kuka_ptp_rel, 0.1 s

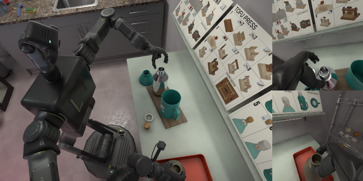R joints 101 57 -112 112 -136 55 -59, 543 -226 1064, 30 42 -86, 82 -58 0, 36, tips 16 20 124, 24 71 125, 6 72 125, -10 43 56, -22 42 51. L joints 117 82 -113 130 57 -77 102, 420 354 1113, 22 -23 -95, -72 -69 0, 66, tips 15 -6 124, 24 -87 125, 6 -87 125, -10 -40 66, -21 -39 60. Torso joints 385. Base. Camera 445 -368 1849, -15 56 -82, 98 17 -7

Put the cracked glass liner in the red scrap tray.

R: GRIP(22.6)
R: SET_thumb({thumb_x -2.0, thumb_y -19.0, thumb_z 7.0})
R: SET_index({index_x 2.0, index_y 10.0, index_z 3.0})
R: SET_middle({middle_x 0.0, middle_y 10.0, middle_z 4.0})
